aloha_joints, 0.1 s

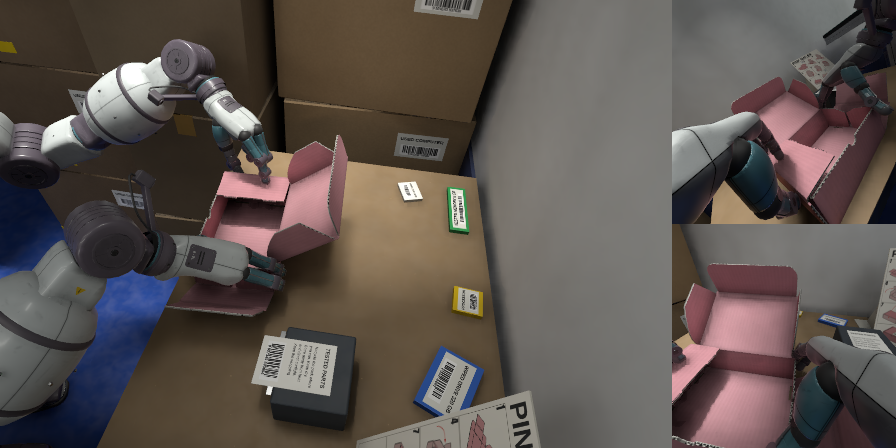R joints 52 24 -28 114 17 -80 69, 740 -70 795, 13 47 -87, 93 -37 -6, 119, tips 26 -39 136, 30 142 146, 6 139 148. L joints 53 12 0 101 52 -80 -32, 781 144 827, 17 -30 -94, -67 66 -33, 37, tips 22 -19 154, 21 -98 155, 9 -55 93. Torso joints 399. Base. Camera 808 -544 1415, 16 66 -74, 98 -18 5
[0.921, 0.213, -0.004, 1.760, 0.901, -1.391, -0.567, 0.31, 0.022, -0.019, 0.154, 0.021, -0.098, 0.155, 0.009, -0.055, 0.093, 0.907, 0.410, -0.492, 1.984, 0.297, -1.393, 1.199, 1.00, 0.026, -0.039, 0.136, 0.030, 0.142, 0.146, 0.006, 0.139, 0.148, 0.399, 0.000, 0.000, 0.000]

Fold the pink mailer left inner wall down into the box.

[1.080, 0.282, -0.174, 1.615, 0.957, -1.583, -0.698, 0.23, 0.022, -0.023, 0.154, 0.022, -0.088, 0.155, 0.009, -0.054, 0.092, 0.889, 0.412, -0.503, 1.982, 0.258, -1.355, 1.200, 1.00, 0.022, -0.032, 0.140, 0.030, 0.138, 0.148, 0.006, 0.139, 0.148, 0.399, 0.000, 0.000, 0.000]
